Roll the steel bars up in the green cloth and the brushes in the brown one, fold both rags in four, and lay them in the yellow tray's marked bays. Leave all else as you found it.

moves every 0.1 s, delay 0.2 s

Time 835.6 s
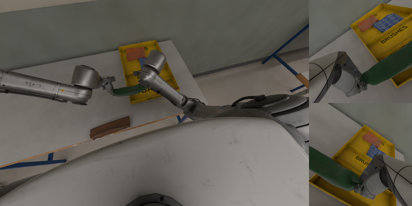C564 R488633347499598478473521594000t517539635i519553635m507548568r488546560e556633301 L437633332513598482528479406000t516463635i519447635m507451568r489453560e368533285

Rt506543477 Lt506456477 B501495500
Rt506543477 Lt506456477 B501495500
Rt506543477 Lt506456477 B500496500
Rt506543477 Lt506456477 B500496500
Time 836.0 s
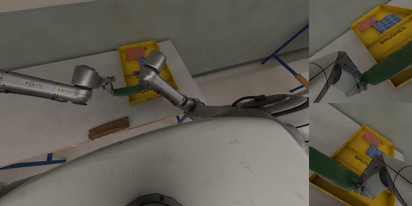C564 R488633347499598478473521594000t517539635i519553635m507548568r488546560e556633301 L437633332513598482528479406000t516463635i519447635m507451568r489453560e368533286

Rt506543477 Lt506456477 B500497500
Rt506543477 Lt506456477 B500497500
Rt506543477 Lt506456477 B500497500
Rt506543477 Lt506456477
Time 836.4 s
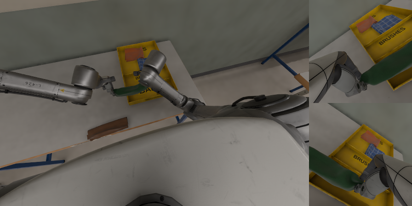C564 R488633347499598478473520594000t517539635i519553635m507548568r488546560e556633301 L437633332512598482528479406000t516463635i519447635m507451568r489453560e368533286

Rt506543477 Lt506456477 B501498500
Rt506543477 Lt506456477
Rt506543477 Lt506456477 B500498500
Rt506543477 Lt506456477
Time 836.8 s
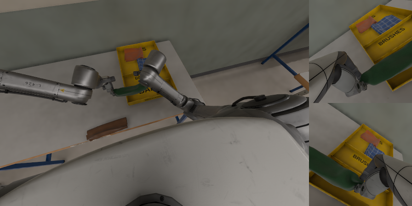C564 R488633347499598478473521594000t517539635i519553635m507548568r488546560e556633301 L437633332513598482528479406000t516463635i519447635m507451568r489453560e368533286

Rt506543477 Lt506456477
Rt506543477 Lt506456477 B500499500
Rt506543477 Lt506456477 B500497500
Rt506543477 Lt506456477 B501494500
